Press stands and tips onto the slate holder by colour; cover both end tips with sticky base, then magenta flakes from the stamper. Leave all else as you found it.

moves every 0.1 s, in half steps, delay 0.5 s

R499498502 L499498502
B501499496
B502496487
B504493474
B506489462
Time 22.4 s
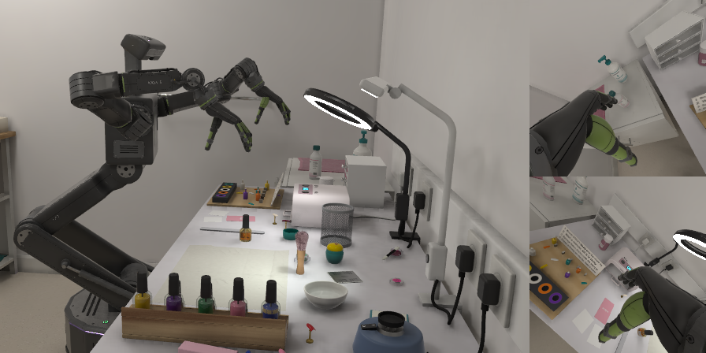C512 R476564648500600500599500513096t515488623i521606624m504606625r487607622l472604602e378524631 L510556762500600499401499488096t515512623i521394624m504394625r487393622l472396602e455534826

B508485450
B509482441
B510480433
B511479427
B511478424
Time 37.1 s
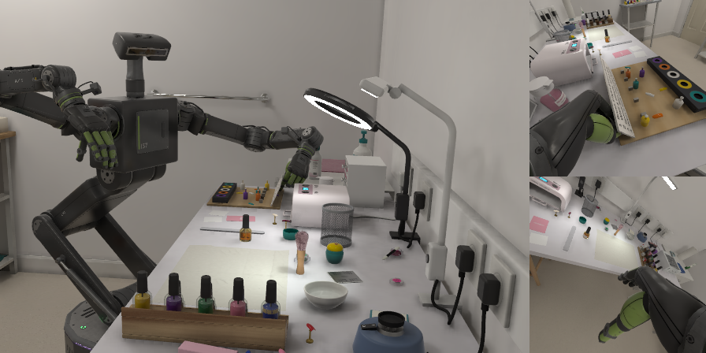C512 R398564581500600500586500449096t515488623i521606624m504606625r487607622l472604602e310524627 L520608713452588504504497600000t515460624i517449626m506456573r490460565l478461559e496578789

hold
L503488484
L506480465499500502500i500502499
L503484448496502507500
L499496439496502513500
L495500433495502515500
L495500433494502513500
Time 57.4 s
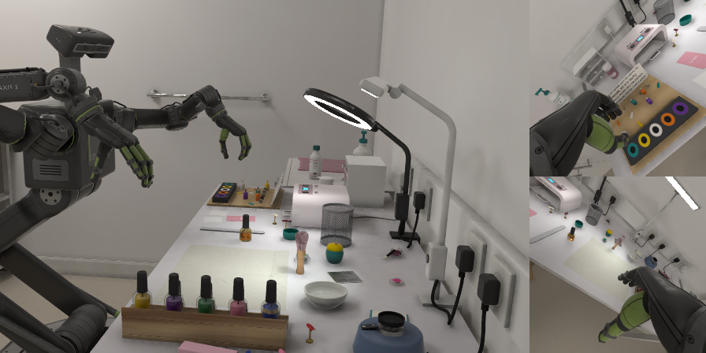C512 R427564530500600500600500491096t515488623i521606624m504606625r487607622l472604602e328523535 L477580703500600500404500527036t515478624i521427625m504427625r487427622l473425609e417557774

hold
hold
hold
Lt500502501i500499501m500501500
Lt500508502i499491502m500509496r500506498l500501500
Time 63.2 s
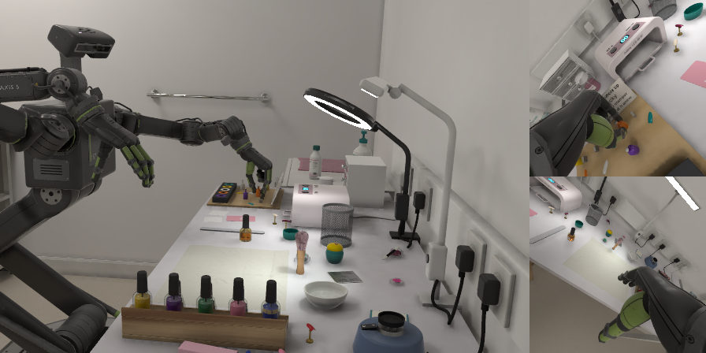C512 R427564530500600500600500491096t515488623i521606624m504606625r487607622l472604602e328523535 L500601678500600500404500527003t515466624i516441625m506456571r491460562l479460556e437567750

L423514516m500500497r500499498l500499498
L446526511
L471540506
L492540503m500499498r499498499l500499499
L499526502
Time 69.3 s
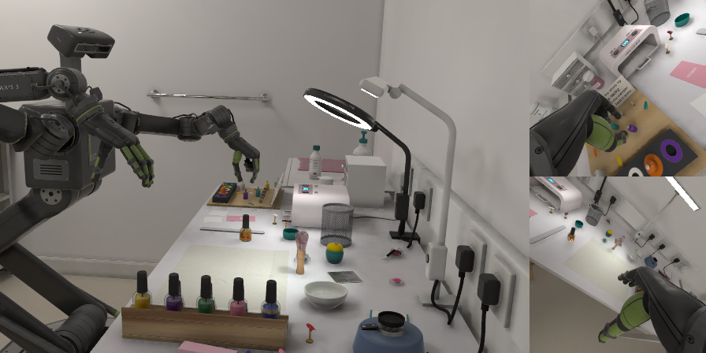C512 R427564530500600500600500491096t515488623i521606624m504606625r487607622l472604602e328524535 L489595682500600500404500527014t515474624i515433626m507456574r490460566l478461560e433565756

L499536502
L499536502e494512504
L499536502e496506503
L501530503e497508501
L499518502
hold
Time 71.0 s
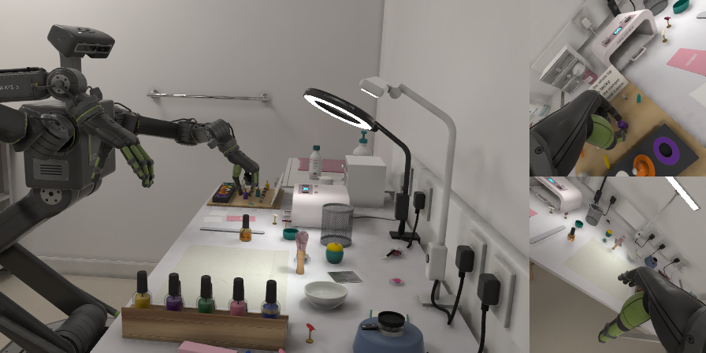C512 R427564530500600500600500491096t515488623i521606624m504606625r487607622l472604602e328524535 L489606682500600500404500527006t515469624i515439626m507456574r490460566l478461560e432569757

L502494501i502517494m500500497r500500497
L502474501m500500497r500500497l501500497
L498450499m500500497
L485434495m500500497r500500497l500500498
L468432489m500500497l500500498
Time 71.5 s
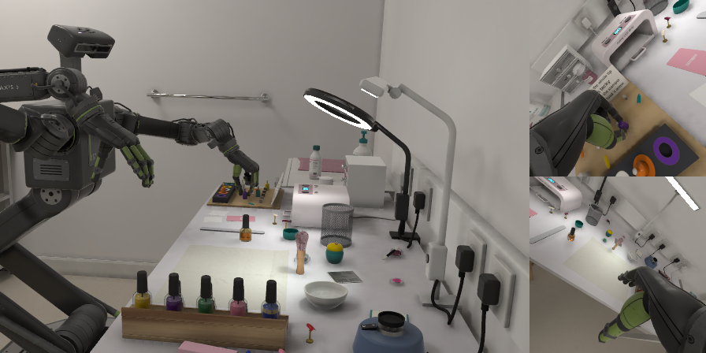C512 R427564530500600500600500491096t515488623i521606624m504606625r487607622l472604602e328524535 L489606682500600500404500527004t515468624i517442625m507456572r490460564l479461558e432569757

L441454476
L418486467m500500497r500499498l500499498
L424510469
L444526477
L469538490m500499498r499499499l500499499e498514499
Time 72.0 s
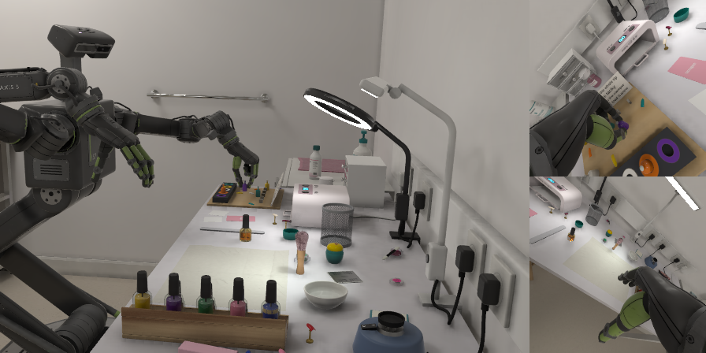C512 R427564530500600500600500491096t515488623i521606624m504606625r487607622l472604602e328524535 L488597681500600500404500527003t515467624i516442626m507456568r490460560l479461555e433566757

L487540498e494514508
L499526502
Lr500499499l500499499
hold
hold
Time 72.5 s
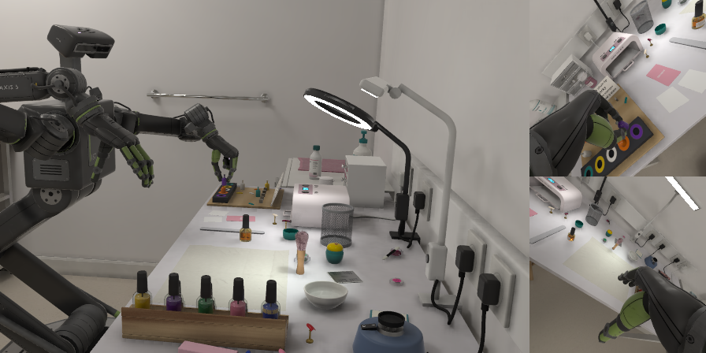C512 R427564530500600500600500491096t515488623i521606624m504606625r487607622l472604602e328524535 L472593674500600500404500527003t515467624i516443626m507456564r490459558l479460552e434566755

L501498503
hold
hold
L501504503
L503510504
L503512504
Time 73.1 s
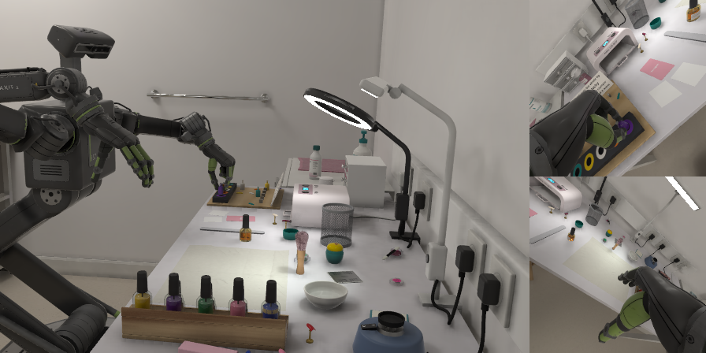C512 R427564530500600500600500491096t515488623i521606624m504606625r487607622l472604602e328524535 L469600673500600500404500527004t515467624i516443626m507455563r490458556l478458551e433568755

L503510504
hold
hold
hold
hold
hold
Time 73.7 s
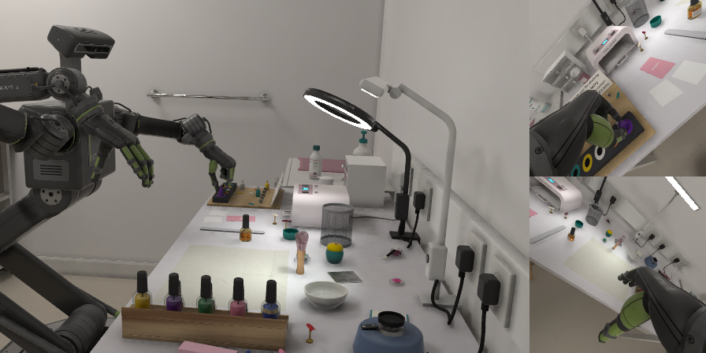C512 R427564530500600500600500491096t515488623i521606624m504606625r487607622l472604602e328524535 L470602674500600500404500527004t515467624i516443626m507455563r490458556l478458551e433568756

L499510502t503474490i505526488m500500501r500499500
L498520504t505463481i508536478
L498524504t505462480i508537477
L498530504t506461480i508538477m500500499
L498530504
L500526504
L501512503
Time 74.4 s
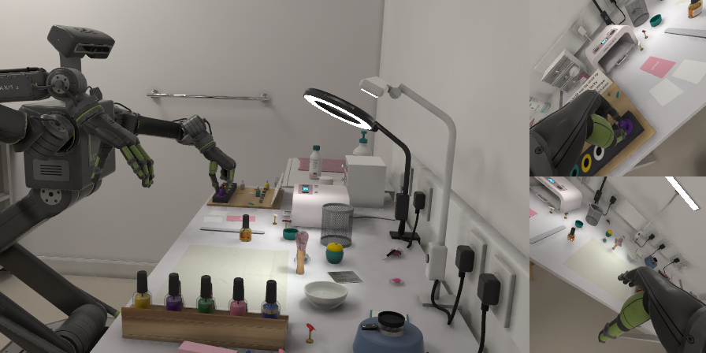C512 R427564530500600500600500491096t515488623i521606624m504606625r487607622l472604602e328524535 L470603674500600500404500527004t515467624i516443626m507455563r490458556l478458551e433569756

L501500503
L502498501
L501498503
hold
hold
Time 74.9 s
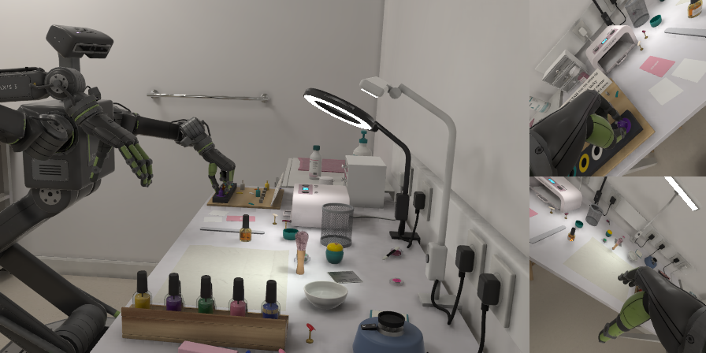C512 R426564530500600500600500491096t515488623i521606624m504606625r487607622l472604602e328524535 L470604674502600499404502527002t515466623i516443625m507455563r490457556l478458551e432570756

Lt504470487i506530484
Lt501489497i502511496
Lt500501500i500499500
Lt500503500i500497500
Lt500504500i499495500
Lt500507500i499491500m500501505r500501502l501502502
Lt500505500i499492500m500501504r500502506l500501503
Lt500502501i499496500m499501508r500501504l501502506
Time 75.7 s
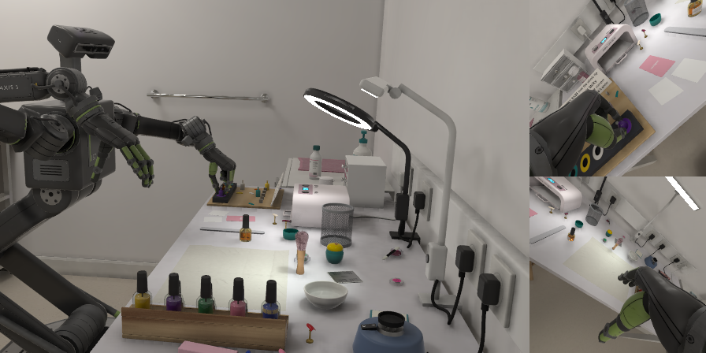C512 R427564530500600500600500491096t515488623i521606624m504606625r487607622l472604602e328524535 L470604674500600500404500527003t515467624i516443625m507455563r490457556l478458551e433570756

L500496500m499500505r500501503l500501504
L500476500r500500502
L501450503t500499500m500500502l500500502
L504430506m500500502r500500502
L511426514m500500502r500500502e505458504
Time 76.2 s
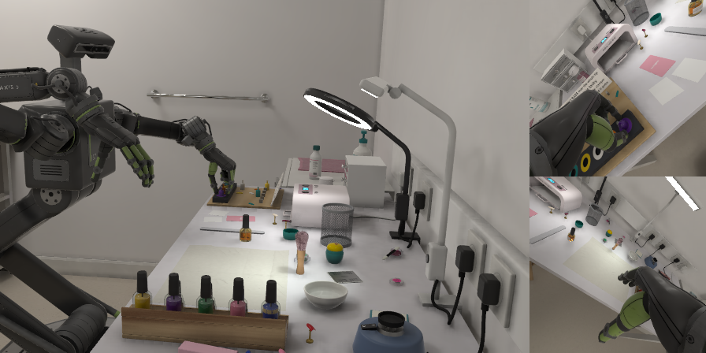C512 R427564530500600500600500491096t515488623i521606624m504606625r487607622l472604602e328524535 L470604674500600500404500527014t515474624i515434626m507456566r490458558l478459553e433570756

L533452538500504500500m500500502r500500502l500500502
L555484565500508500500m500500502r500500502
L564504578500508500500l501500501
L565506581500508500500r500501501
L566506579500510500500r500501501
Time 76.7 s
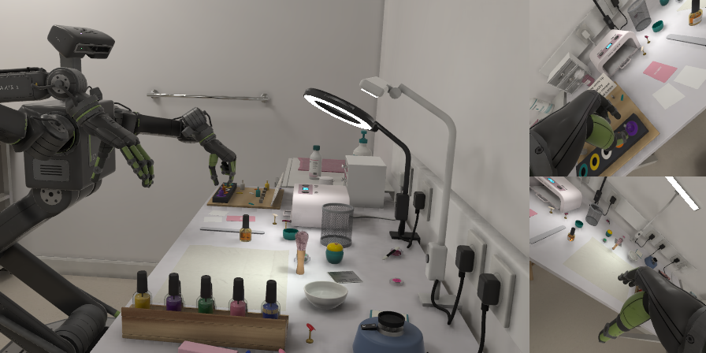C512 R427564530500600500600500491096t515488623i521606624m504606625r487607622l472604602e328524535 L470595674500600500404500527014t515474625i515433626m506457571r490459563l478460558e434565755

L566506579500510500500
L566508579500508500500
L565506576500508500500
L562506575500510500500
L556508567501508498500
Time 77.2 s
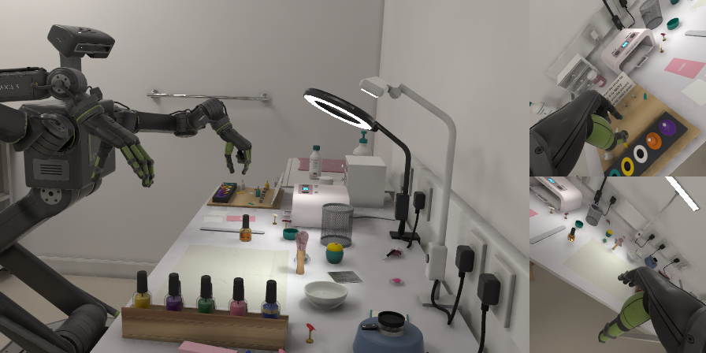C512 R427564531500600500600500491096t515488623i521606624m504606625r487607622l472604602e328523535 L484589690500600500405500533013t515473625i515433626m506457574r490459565l479460559e427562764

L539518548501506498500
L519526525
L507518508
hold
L500498500
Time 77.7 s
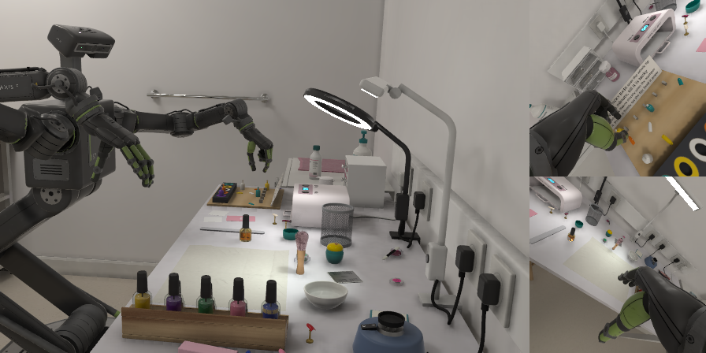C512 R427564530500600500600500491096t515488623i521606624m504606625r487607622l472604602e328523535 L502591710499600500409499541013t515473625i515433626m506457574r490460566l479460559e424563768

hold
hold
hold
hold
L500514500
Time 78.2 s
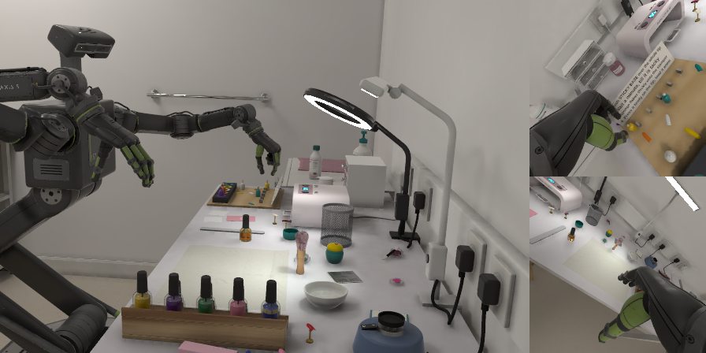C512 R427564531500600500600500491096t515488623i521606624m504606625r487607622l472604602e328523535 L508595716500600500410500543013t515473625i515433626m506457574r490460566l479460559e424564767

L500528500e496504503
L500536500
L501534498
L501534498
L501528498
L500518500
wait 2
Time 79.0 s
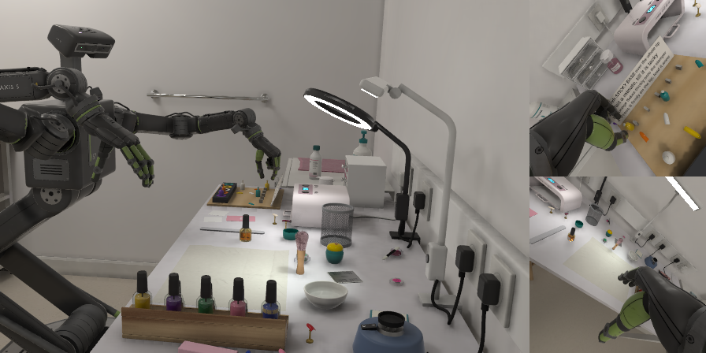C512 R427564531500600500600500491096t515488623i521606624m504606625r487607622l472604602e328523535 L508599716500600500410500543013t515473625i515433626m506457574r490460566l479460559e423565768

Lt500494500i500506500
hold
Lt500494500i501507500
Lt500495500i501507500
Lt500497500i501507500
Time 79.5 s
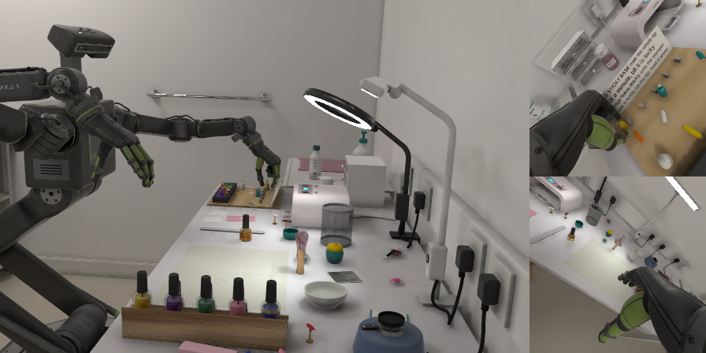C512 R427564531500600500600500491096t515488623i521606624m504606625r487607622l472604602e328523535 L508606716500600500410500543013t515473625i515433626m506457574r490460566l479460559e423568767

Lt501495498i501505498
Lt501488496i502511496m500500498r500499498l500500498
Lt502481493i503516493m500500497r500500497
L499496502l500500497
L499476502t502482494i503518493m500500497r500500497
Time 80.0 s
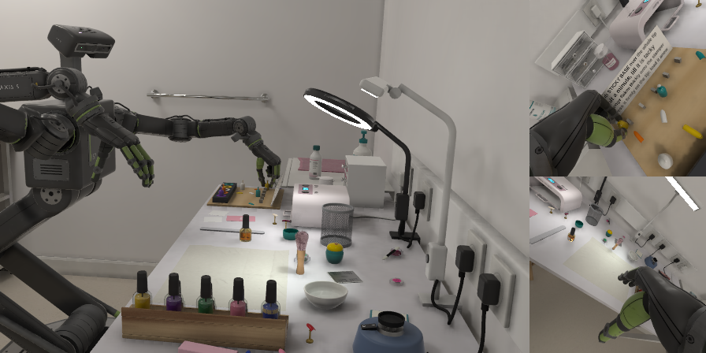C512 R427564531500600500600500491096t515488623i521606624m504606625r487607622l472604602e328523535 L508606716500600500410500543004t515468625i516440626m506457574r490460566l479460559e423568767

L498454499m500500497r500500497l501500498
L493436496m500500497r500500497l501499498
L479432492m500500497r500500497l501499498
L452452485
L425478477m500500497r500499497l500500498
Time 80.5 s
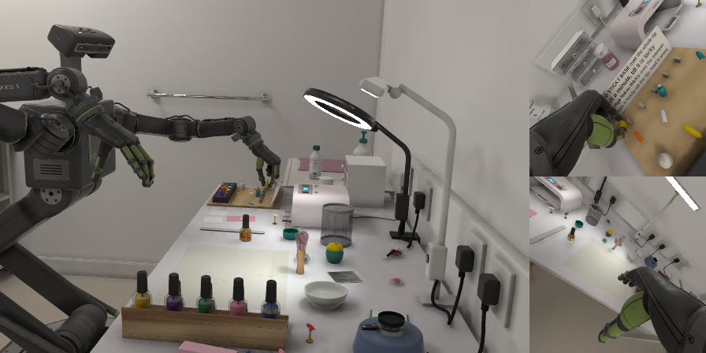C512 R427564531500600500600500491096t515488623i521606624m504606625r487607622l472604602e328523535 L508605716500600500410500543002t515466624i517441626m506457571r490460563l479460557e423568767

L411494472
L409498471m500500497l500500498e459492533
L411500472e464488527
L416500472t503482494m500499498r499499499l500499499
L433514478
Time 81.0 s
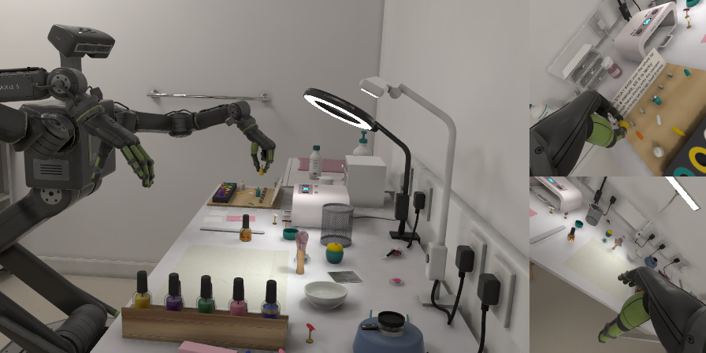C512 R427564530500600500600500491096t515488623i521606624m504606625r487607622l472604602e328523535 L500592713500600500410500543002t515466624i518441626m506456567r490460559l479459554e422563769

L456530485
L478538494i501518493r500499499l500499499
L495538497
L502524501
L502508501
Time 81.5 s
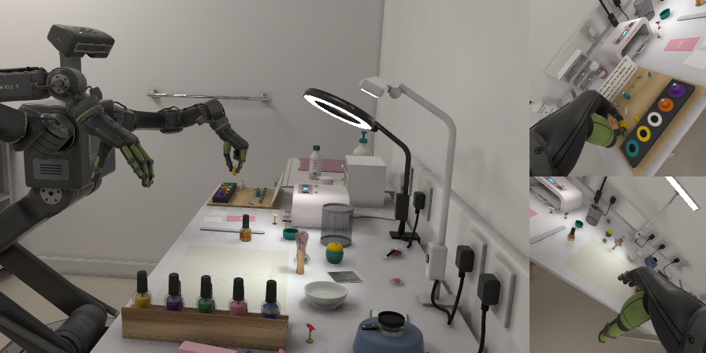C512 R427564531500600500600500491096t515488623i521606624m504606625r487607622l472604602e328523535 L479592707500600501410500543002t515466624i518441626m506456564r490459557l479459552e412561777

L502500501498500499500
hold
hold
hold
hold
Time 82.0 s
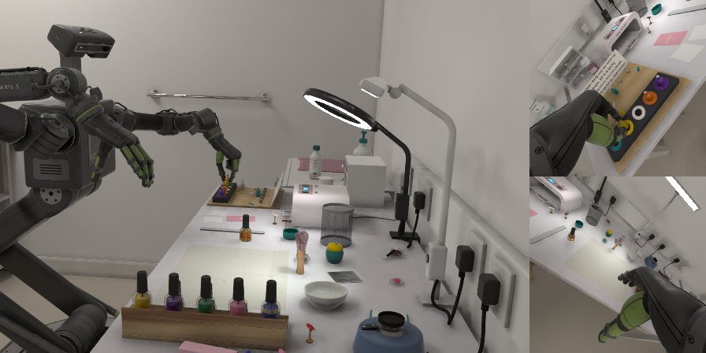C512 R427564531500600500600500491096t515488623i521606624m504606625r487607622l472604602e328523535 L473600705500600500410499543003t516466624i516441626m506455563r490458556l478458551e409563779

L498504504
L496508503
L499508502
L502506501
L504506502
L502506501
hold
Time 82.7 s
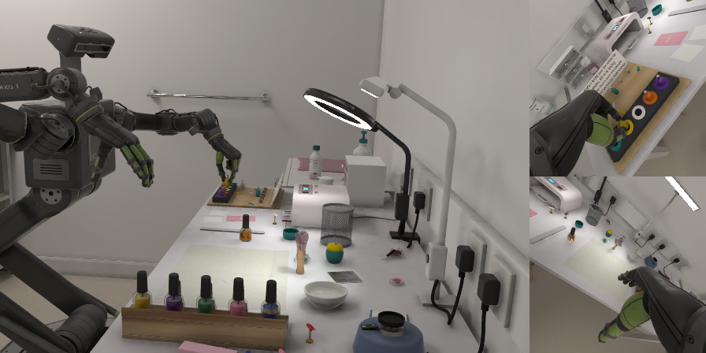C512 R427564530500600500600500491096t515488623i521606624m504606625r487607622l472604602e328523535 L473601705500600500410500543003t516466624i516441626m506455563r490458556l478458551e409563779

hold
hold
hold
hold
L499510502t503472488i505527487m500500501r500499501l500501501
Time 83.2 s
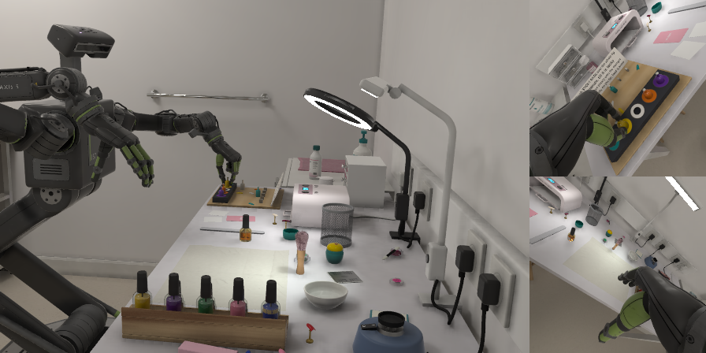C512 R427564531500600500600500491096t515488623i521606624m504606625r487607622l472604602e328523535 L473602705500600500410500543003t516466624i516441626m506455563r490458556l478458551e408564779

L499520502t505461480i508537478
L499524502t505460479i508538477r500499500
L497530501m500499499
L497532501i508538477l501499499
L499528502t505461479
L501512503
L502500501
L502498501
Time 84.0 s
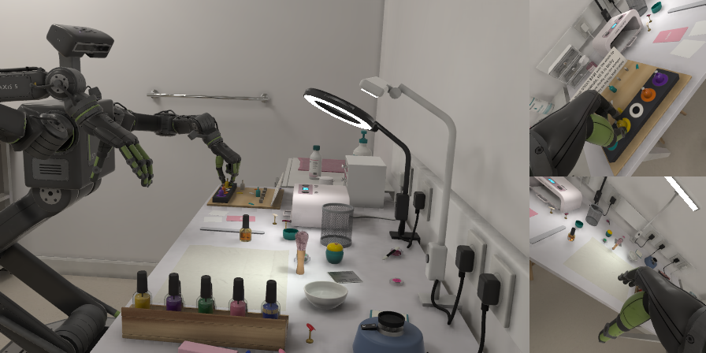C512 R426564530500600500600500491096t515488623i521606624m504606625r487607622l472604602e328523535 L473604705501600499410501543002t516465624i516442625m506456564r490457557l478459552e408565779

hold
hold
hold
Lt504469486i506530485
Lt501489496i502511496
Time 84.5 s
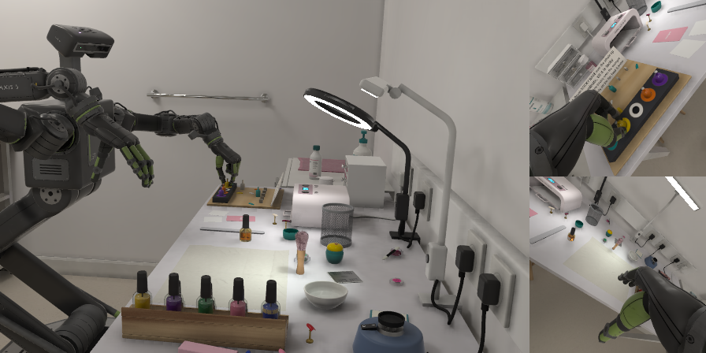C512 R427564530500600500600500491096t515488623i521606624m504606625r487607622l472604602e328523535 L473604705500600499410501543002t515465624i516442625m506455563r490457556l478458551e408565779

Lt500501500i500499500
Lt500503500i500497500
Lt500505500i499495500
Lt500507500i499492500m500502504r500502503l500502504
Lm500503505r500501503l500501503
Lt500503500i500497500m500501505r500502506l501502506
L500494500m500500503r500501503l500501503
L500476500t500499500m500500502l500500503
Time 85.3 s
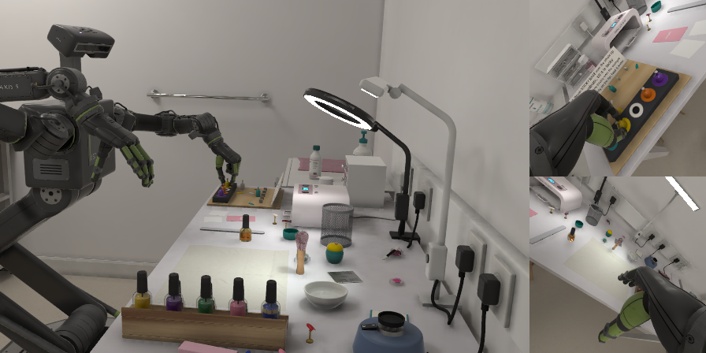C512 R427564530500600500600500491096t515488623i521606624m504606625r487607622l472604602e328523535 L473604705500600500410500543006t515468624i516440626m506455563r490457556l478458551e408565779

L502456501m500500502r500500502l500500502
L502436501m500500502
L508430497500502500500m500500502
L534452485500512500500m500500502r500500502l500500501
L561482472502522501500m500500502e553498464
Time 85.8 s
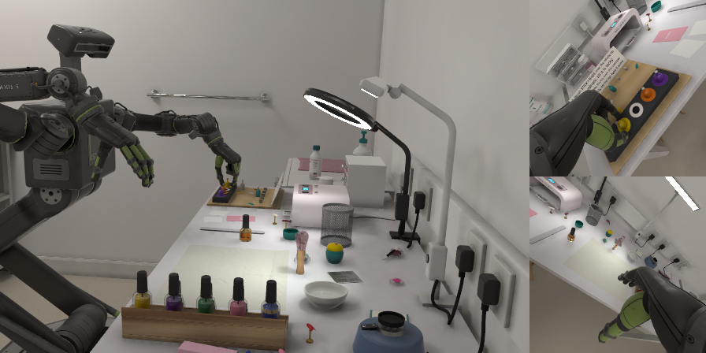C512 R427564531500600500600500491096t515488623i521606624m504606625r487607622l472604602e328523535 L473604705500600500410500543015t515474624i515432626m506457567r490459561l479460555e408564779

L578502463502530501500m500500502
L584510461500532500500m500500502r500501501l500501501
L581512462498530499500m500500502r500501501
L573512464498526499500l501501501
L547520476500518500500m500499501
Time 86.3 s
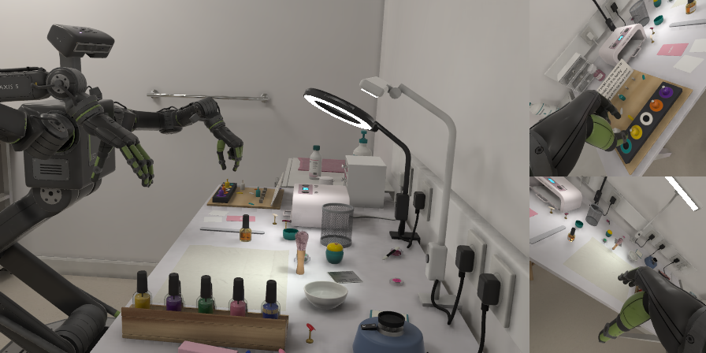C512 R427564531500600500600500491096t515488623i521606624m504606625r487607622l472604602e328523535 L475589703500600500411500546014t515473624i515432626m507457571r490459564l478460558e413562777

L523526489501508498500
L507520499
hold
hold
hold
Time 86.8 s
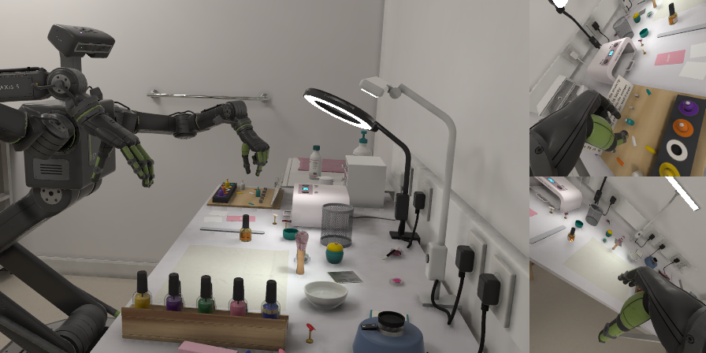C512 R427564530500600500600500491096t515488623i521606624m504606625r487607622l472604602e328523535 L496591693499600500427500568013t515473624i515432626m507457573r490460566l478461560e429564762

hold
hold
hold
L500512500
L500526500
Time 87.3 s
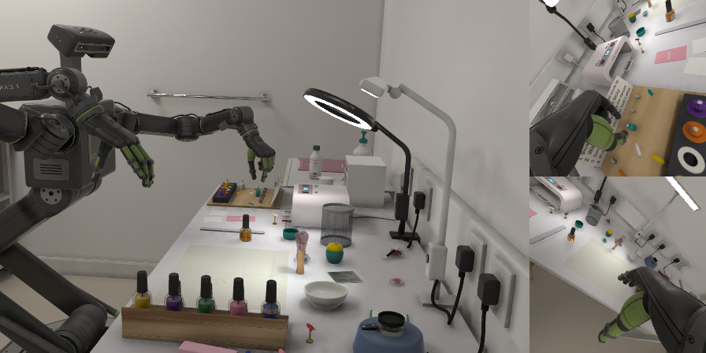C512 R427564530500600500600500491096t515488623i521606624m504606625r487607622l472604602e328523535 L499595691500600500429500571014t515473624i515433626m507456574r490460566l479461560e430566760

L501536498500502500500
L501536498
L501534498
L500528500
L500516500
hold
L499500502
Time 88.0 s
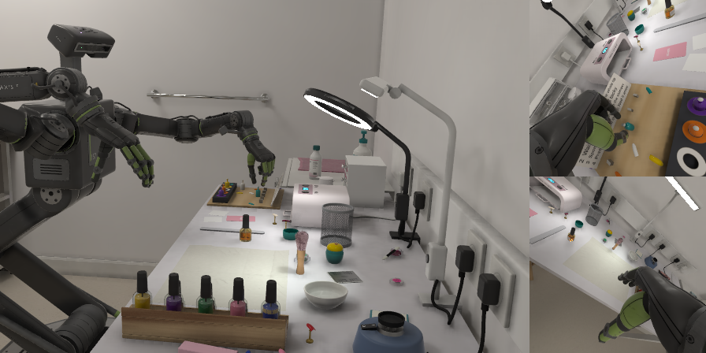C512 R427564530500600500600500491096t515488623i521606624m504606625r487607622l472604602e328523535 L500600691500600500430500571014t515473624i515433626m507456574r490460566l479461560e430568760

Lt500495500i500505500
hold
Li500506500
Lt500496500i501506500
Lt500496500i501506500
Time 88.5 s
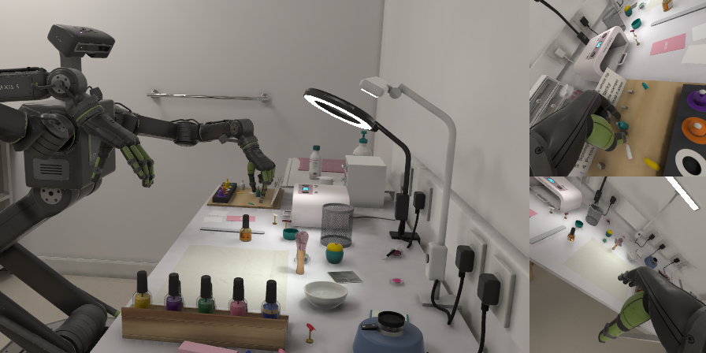C512 R427564530500600500600500491096t515488623i521606624m504606625r487607622l472604602e328523535 L500606690500600500430500571014t515473624i515433626m507456574r490460566l479461560e429570760

Lt500496500
Lt500495498i500507497l500500499
Lt501489496i502513495m500500497r500500497l500500498
L499496502t502483494i503517493l501500497
L499478502m500500497r500500497
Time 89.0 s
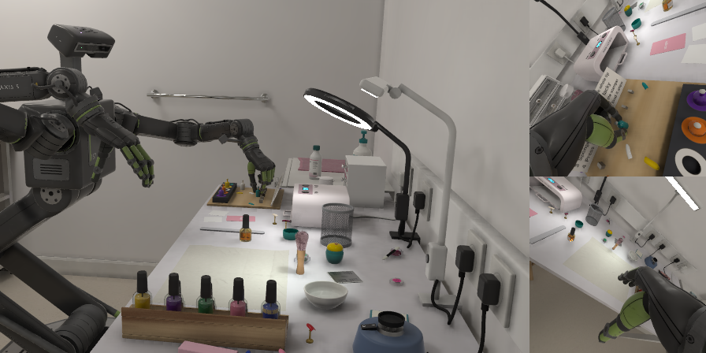C512 R427564530500600500600500491096t515488623i521606624m504606625r487607622l472604602e328523535 L500606691500600500430500571006t515468624i516439626m507456574r490460566l479461560e429570760

L499456502m500500497r500500497l501500497e506476501
L495436506m500500497
L484432514m500500497r500500497l500500497
L463452535
L444478555m500500497r499500497l500500498
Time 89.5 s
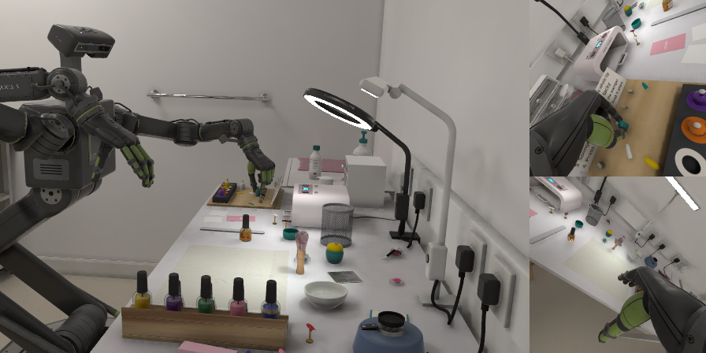C512 R427564530500600500600500491096t515488623i521606624m504606625r487607622l472604602e328523535 L500606691500600500430500571003t515467624i516442625m507456572r490460564l479461558e429570760

L433494565
L431498564t502483494m500500497r500499498l500499498
L431500564499500502500
L435502560m500499498l500499499
L450514547m500499498r499499499l500499499
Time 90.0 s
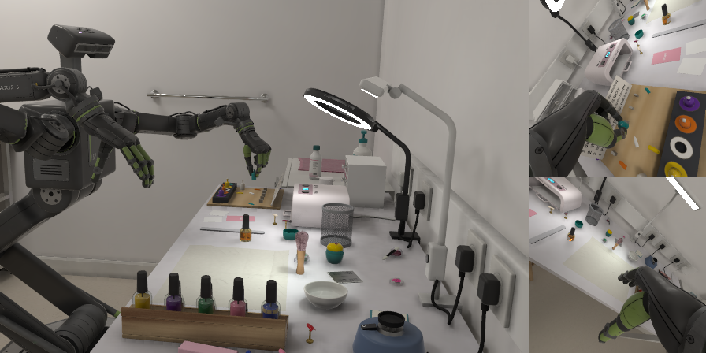C512 R427564530500600500600500491096t515488623i521606624m504606625r487607622l472604602e328524535 L494592696501600500430500571003t515467624i516442625m507456568r491460559l479461554e428564763

L467528531
L486536515
L496536505r500498499l500499499
L502524501
hold
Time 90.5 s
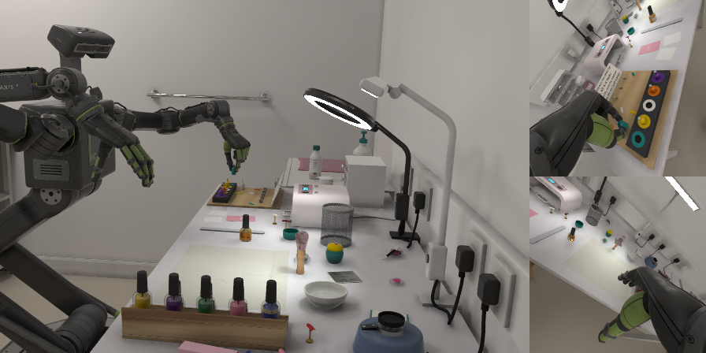C512 R427564531500600500600500491096t515488623i521606624m504606625r487607622l472604602e328524535 L477592712501600500430501571003t516466624i516441625m507455564r491459557l479460552e409562779

hold
hold
hold
hold
hold
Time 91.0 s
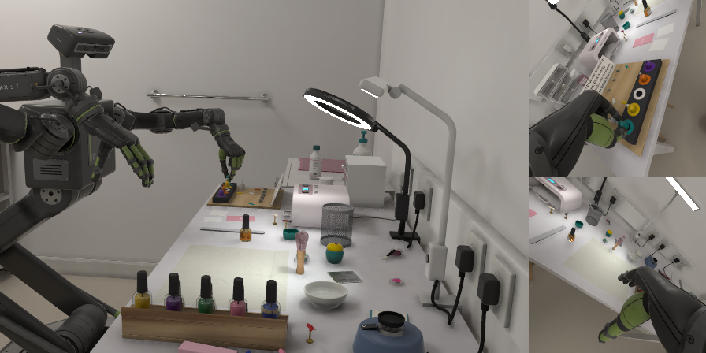C512 R427564531500600500600500491096t515488623i521606624m504606625r487607622l472604602e328524535 L474600715500600500430500571003t516466624i516441625m507455563r490457556l478459551e402562783

L500506500
L501510503
L501512503
L502510501
hold
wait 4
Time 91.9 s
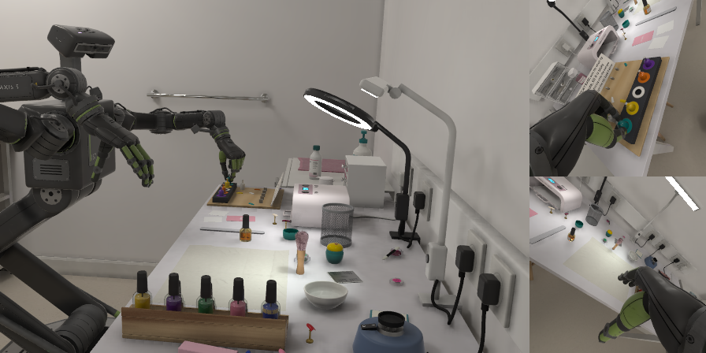C512 R427564531500600500600500491096t515488623i521606624m504606625r487607622l472604602e328524535 L474602715500600500430500571003t516466624i516441625m507455563r490457556l478458551e402563783

L499510502t504474489i504526488m500500501r500500501l500500501
L499520502t506462480i507536479
L499524502i507537478
L499530502t506462480r500500499
L498532504t505463480i508538477m500500499
L498526504
L499514502
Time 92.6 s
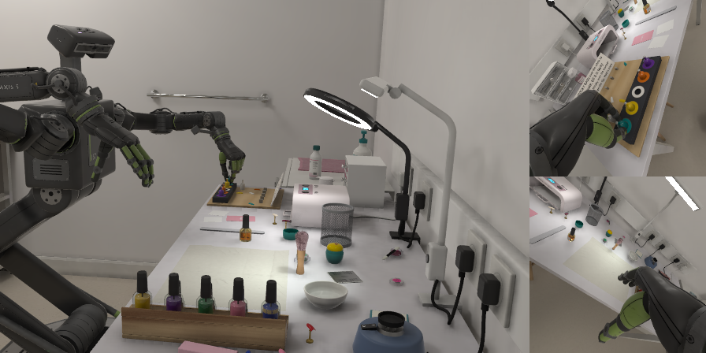C512 R427564531500600500600500491096t515488623i521606624m504606625r487607622l472604602e328524535 L474602715500600500430500571003t516466624i516441625m507455563r490457556l478458551e401563783

L502500501
L502498501
hold
hold
hold
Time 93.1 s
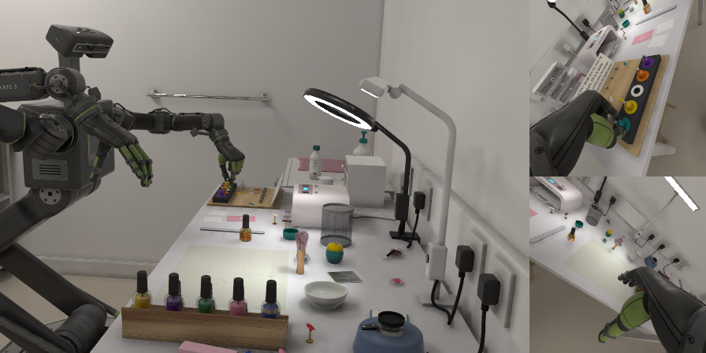C512 R426564530500600500600500491096t515488623i521606624m504606625r487607622l472604602e328524535 L474604715502600499430502571002t515465623i516441625m507455563r490457556l478458551e401563783

Lt504471487i506530485
Lt501489497i502511497
Lt500501500i500499500
Lt500503500i500497500
Lt500505499i499495499
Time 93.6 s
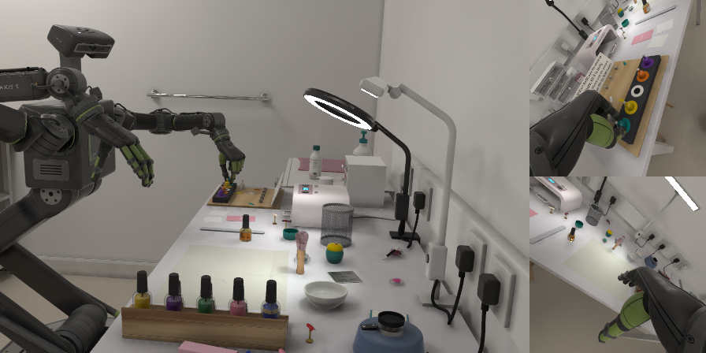C512 R427564531500600500600500491096t515488623i521606624m504606625r487607622l472604602e328524535 L474603715500600499430500571002t515465624i516442625m507455563r490457556l478458551e401563783

Lt500507500i499493500m500501505r500500503l500500501
Lm500501504r500501504l501503503
Lt500503501i500497500m499501508r500502507l501502505
L500494500m499500505r500501504l501501503
L500476500t500499500r500500504l500500502e502488501
L502456501t500499500m500500502r500500502l500500502
L502440501m500500502r500500502
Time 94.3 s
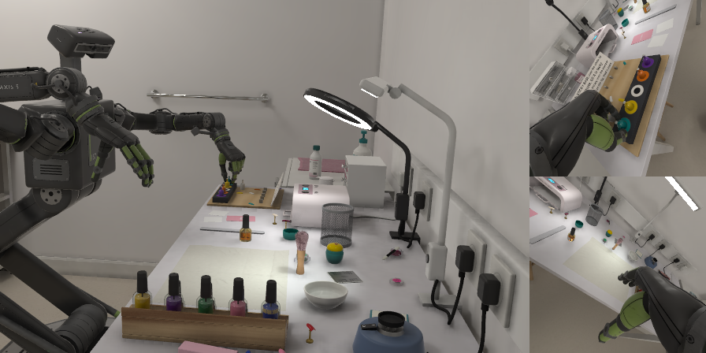C512 R427564531500600500600500491096t515488623i521606624m504606625r487607622l472604602e328524535 L474603715500600500430500571012t515472624i515434625m507456565r490458557l478459552e401563783

L504436500m500500502r500500502
L512450499500508500500m500500502r500500502l501500502
L521474499500518500500m500500502
L531496500500526500500r500501501
L538508501500532500500l500500501
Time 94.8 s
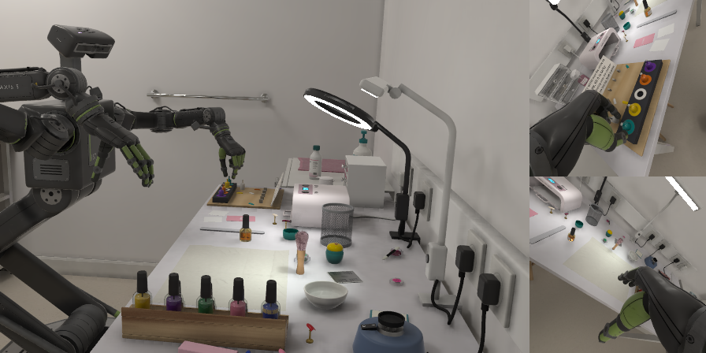C512 R427564531500600500600500491096t515488623i521606624m504606625r487607622l472604602e328524535 L474599715500600500430500571014t515473624i515433625m506456571r490459563l478461556e402561783

L541514498500534500500
L538514499500532500500
L527520500500522500500
L513526500500510500500
L504520502
